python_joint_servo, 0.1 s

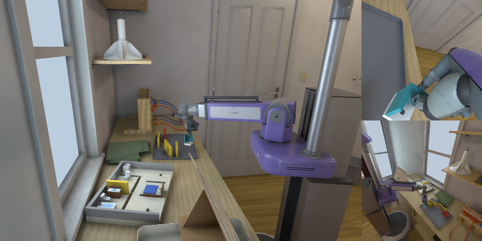R joints 23 84 25 -37 -84 94, 483 -307 935, 1 0 -100, -39 -92 0, 0, tips 16 44 122, 16 63 122, 6 36 79, -8 29 69, -17 31 60. Torso joints 692. Base. Camera 424 1068 1471, 8 -95 -30, -100 -9 1
arm.servo_j([0.408, 1.460, 0.025, -0.645, -1.471, 1.632])
arm.gripper.move(0.000)
arm.move_thumb(0.016, 0.044, 0.122)
arm.move_index(0.016, 0.063, 0.122)
arm.move_middle(0.006, 0.036, 0.079)
arm.move_ring(-0.008, 0.029, 0.069)
arm.move_little(-0.017, 0.031, 0.060)
torso.move(0.692)
base.move(0.000, 0.000, 0.000)

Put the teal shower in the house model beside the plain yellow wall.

arm.servo_j([0.407, 1.503, 0.023, -0.644, -1.507, 1.606])
arm.move_thumb(0.016, 0.049, 0.119)
arm.move_index(0.016, 0.058, 0.121)
arm.move_middle(0.006, 0.034, 0.077)
arm.move_ring(-0.008, 0.029, 0.067)
arm.move_little(-0.016, 0.031, 0.062)
